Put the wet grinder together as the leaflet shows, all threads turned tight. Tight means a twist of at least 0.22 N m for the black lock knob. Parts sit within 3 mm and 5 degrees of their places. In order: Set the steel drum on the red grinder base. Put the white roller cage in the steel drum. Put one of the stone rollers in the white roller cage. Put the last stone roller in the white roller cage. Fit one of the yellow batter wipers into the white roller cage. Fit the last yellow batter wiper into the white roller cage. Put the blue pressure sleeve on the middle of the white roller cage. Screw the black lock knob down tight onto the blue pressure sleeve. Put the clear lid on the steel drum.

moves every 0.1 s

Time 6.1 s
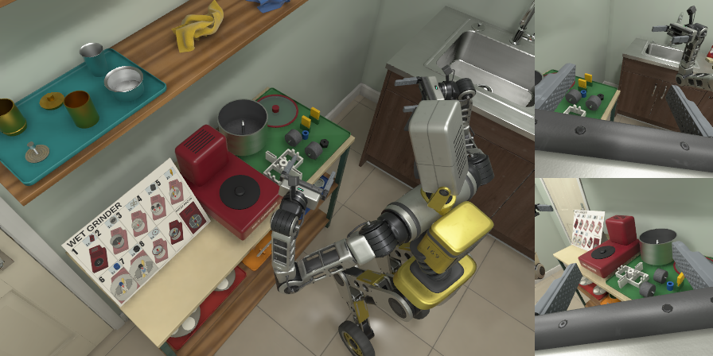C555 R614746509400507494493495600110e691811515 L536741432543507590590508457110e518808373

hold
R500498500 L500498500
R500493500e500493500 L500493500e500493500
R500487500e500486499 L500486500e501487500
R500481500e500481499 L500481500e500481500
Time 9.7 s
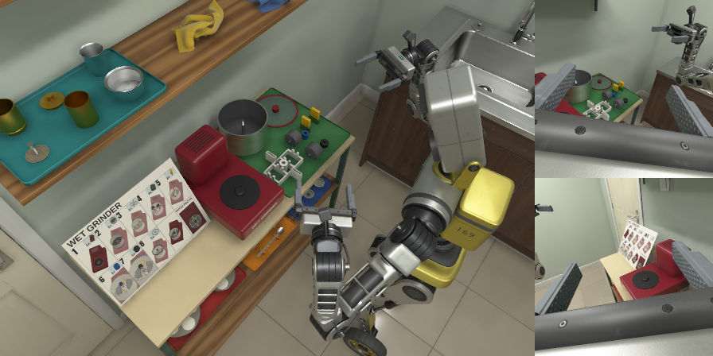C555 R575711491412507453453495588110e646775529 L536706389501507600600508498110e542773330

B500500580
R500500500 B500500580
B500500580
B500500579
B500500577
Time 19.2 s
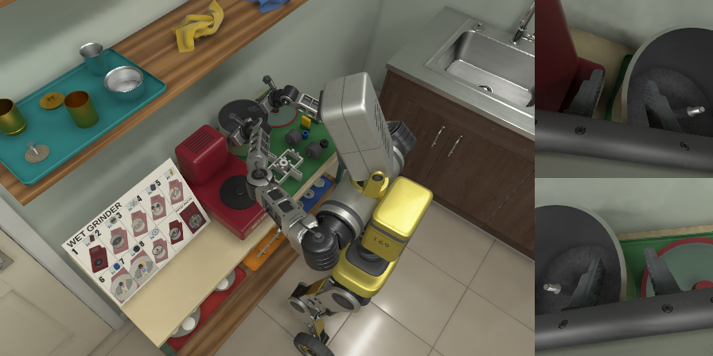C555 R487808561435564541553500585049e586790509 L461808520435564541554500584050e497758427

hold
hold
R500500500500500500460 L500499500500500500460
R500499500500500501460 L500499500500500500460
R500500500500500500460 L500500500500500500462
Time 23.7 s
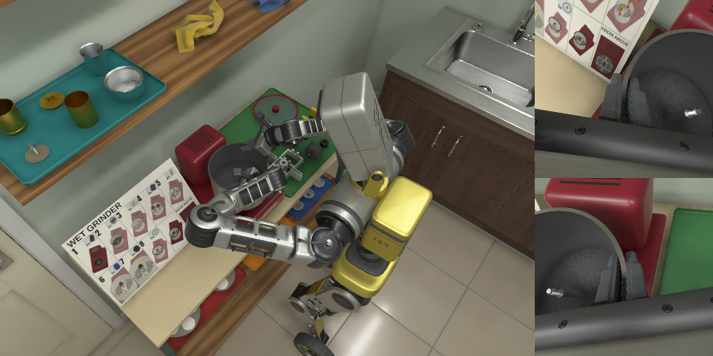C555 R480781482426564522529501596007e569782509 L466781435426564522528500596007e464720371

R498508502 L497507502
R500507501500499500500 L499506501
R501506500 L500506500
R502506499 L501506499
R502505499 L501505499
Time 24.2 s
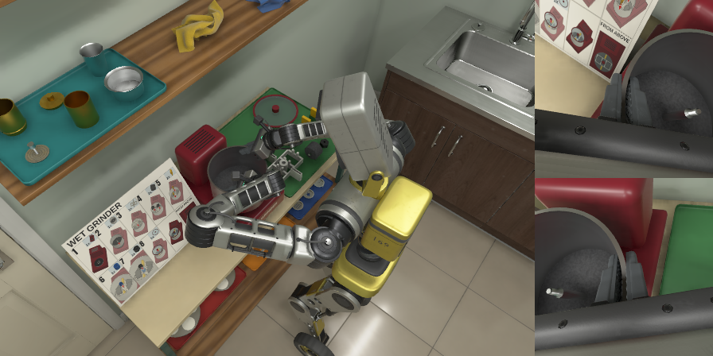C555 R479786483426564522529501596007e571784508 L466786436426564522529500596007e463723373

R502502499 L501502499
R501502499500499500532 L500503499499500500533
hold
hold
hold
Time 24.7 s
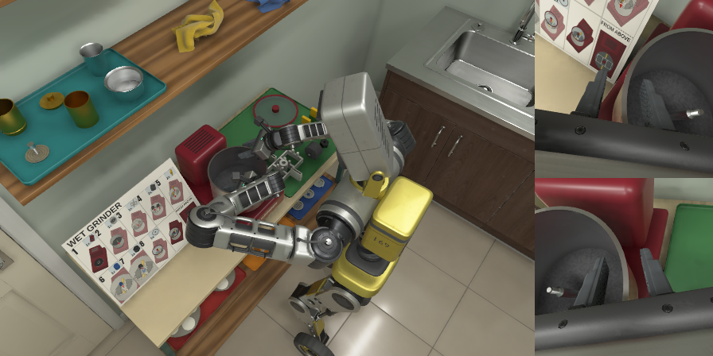C555 R479786483426564521529501596039e572784508 L465786436426564521528501596040e463724373

L501500500
hold
hold
R500488501 L500487500e502489497
R500474501 L500473500e504481492
R502462501 L500462500500502500500e505478484
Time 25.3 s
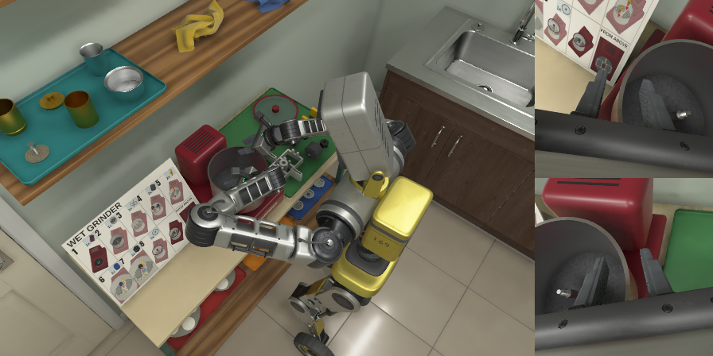C555 R479779483426564521529501596039e570782509 L466779436426564522529501596040e464720372

R507459503499501498500e485468514 L498459499500506500500e505480475
R519475509496503493500e498462522 L496468498500511500500e504487465
R530497515494505488500e512469524 L495480496500516500500e503497457
R534514517492507485500e520481519 L494486495500518500500e505505452
R534522516492507485500e521494512 L493488494501518500500e507509450
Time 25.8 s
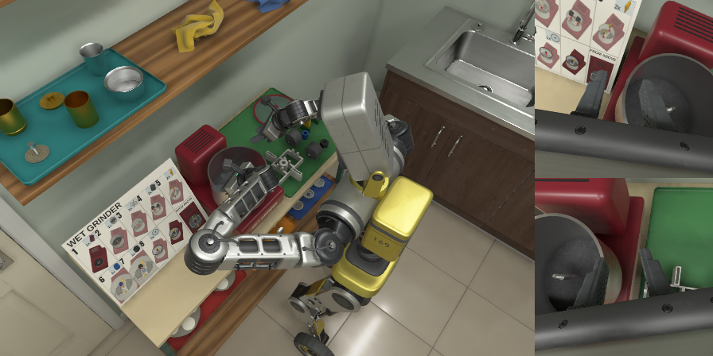C555 R493774489441578520537504593039e571767519 L463765434434564540552501585040e466715352

R532527514493507486500e521500508 L493489494501518500500
R529530513493507486527e521496509 L493490493500519500500
R527532512492507485500e520498507 L493491492499519500500
R526533511492507485530e517504503 L492491492500518500500
R524535509493507486500 L492492492500518500500
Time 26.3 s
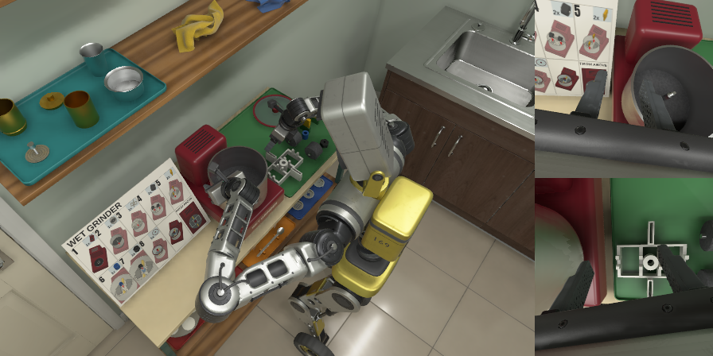C555 R508792496467593514550505586078e583768523 L459760430452564560578500562040e473723327

R521536508493507486500 L492492491500519500500
R518537507492507486500 L492492490500519500500
R516538506492507486500 L492494490500519500500
R514539504493507486500 L492495490500519500500
R511538501494506486500 L492497489500518500500
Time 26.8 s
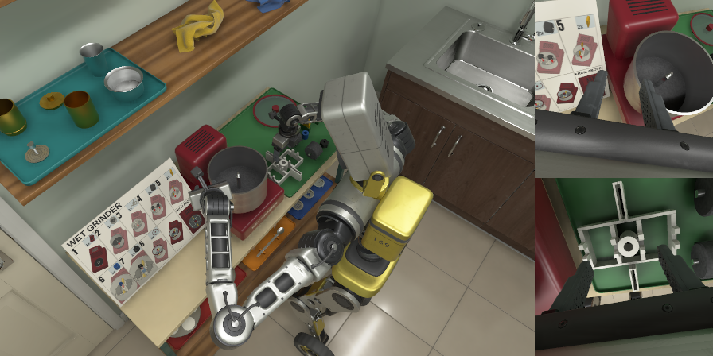C555 R517813499494600503562502578078e587773521 L455756424476564573595499531040e481732315

R506531500496504491500 L492502490500516500500
R503522501498502496500 L494507492500513501500
R501511501 L497505495500507501500
R500503500 L499502498
hold
hold
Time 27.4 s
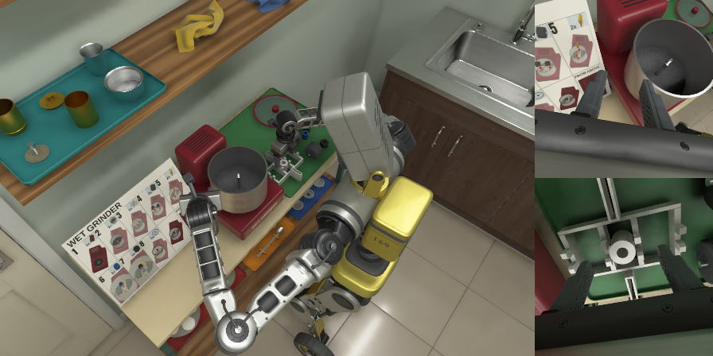C555 R518821499500600500564500576078e587776519 L453758421487564576599500517040e483735312

R499510500
R498520500
R499526499
R500525500
R500516500
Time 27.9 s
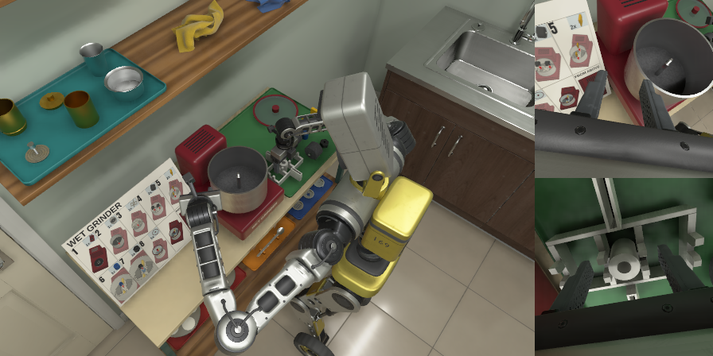C555 R518831499500600500564500576078e588780518 L453758421487564576599500517040e483735312

R500506500
R500501500
hold
R500500500500501500460
R500500500500500500460
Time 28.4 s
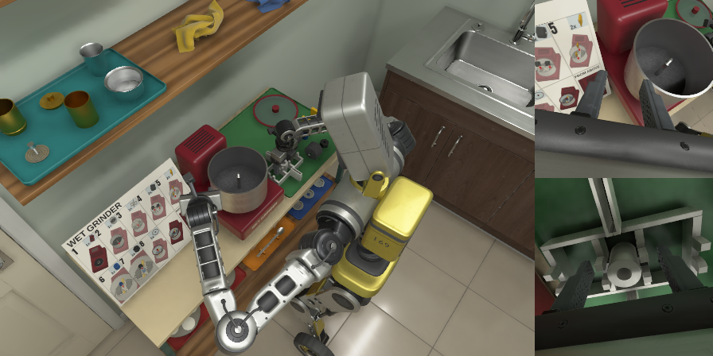C555 R518832499500600500565500576063e588780517 L453758421487564576599500517040e483735312

R500500500500500500460
R500500500500500500490
R500498500500500500490
R500489500500500500490
R500477500
R500465500
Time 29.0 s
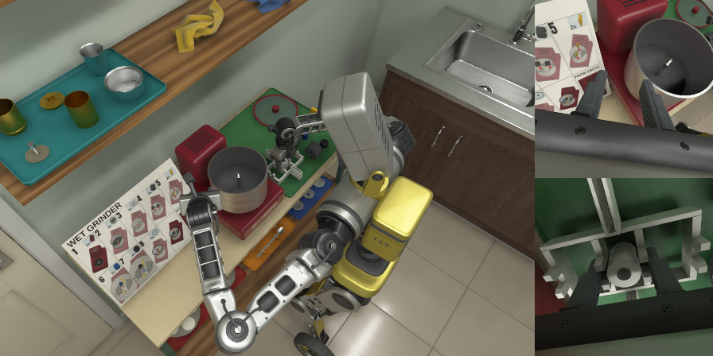C555 R518828499500600500565500576052e587779518 L453758421487564576599500517040e483735312

R500457501
R500452501e493474512
R500449500e492462516
R499448499e491456516
R498448498e493454514
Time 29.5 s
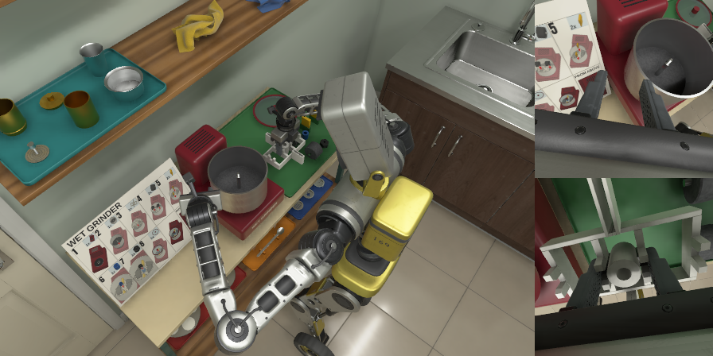C555 R518802499500600500565500576052e583763525 L453758421487564576599500517040e483734312

R496449496e490454509
R492450492e486455504
R485454486e480454499
R479458480e475453493 Le500501500
R474465475e470457487
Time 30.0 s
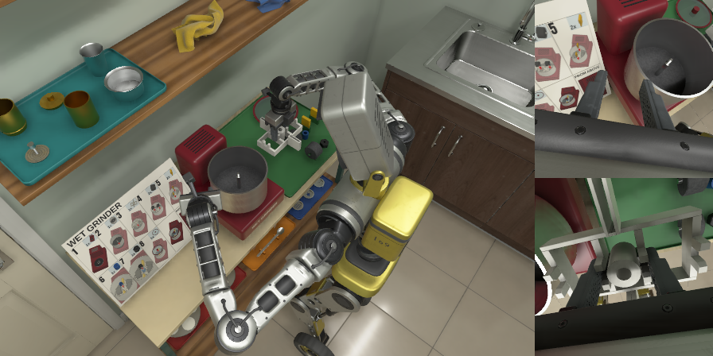C555 R512776493500600500565500576052e574737526 L453758421487564576599500517040e483734312

R469472471e466469482
R466480467e461482477
R464488465e461489474
R463495464
R463501464
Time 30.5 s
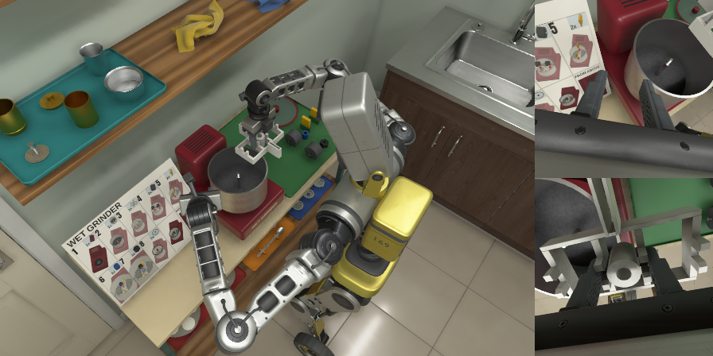C555 R493766475501600500565500576052e553726512 L453758421487564576599500517040e483735312

R464506465
R466511466
R473516473
R481517482
R490511491
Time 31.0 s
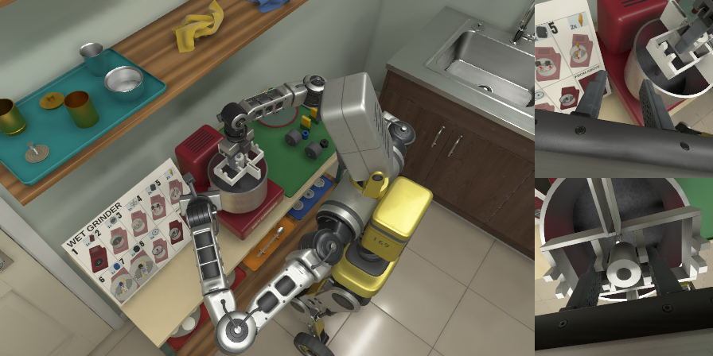C555 R478773459501600500565500576052e538728496 L453758421487564576599500517040e483735312

hold
hold
hold
R500508501
R500516501
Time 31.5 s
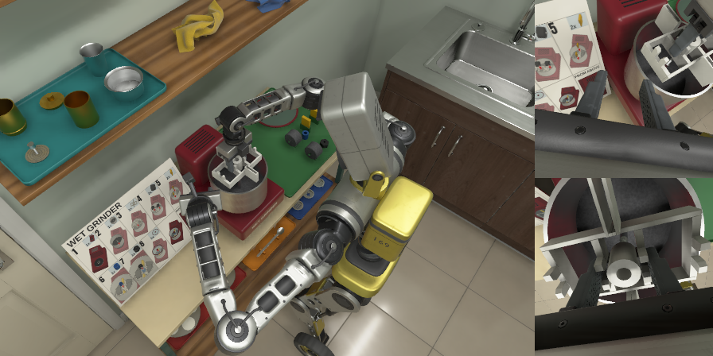C555 R477775458500600500565500576052e538730496 L453758421487564576599500517040e483735312

R500521500499500499500
R500522500
R500523500
R500523500
R500526500
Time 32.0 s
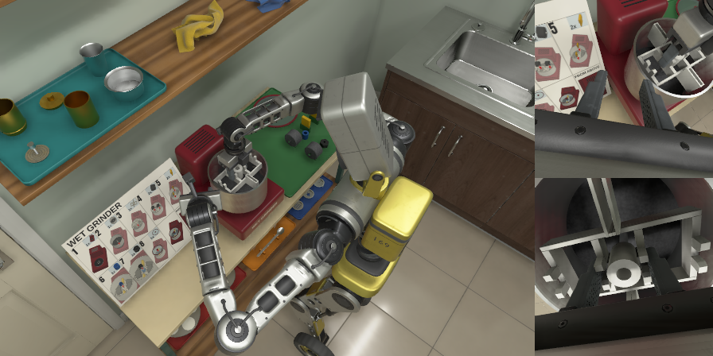C555 R477788458501600499565500576052e538736496 L453758421487564576599500517040e483735312

R500529500
R500530500
R500528500
R500521500
R500513500
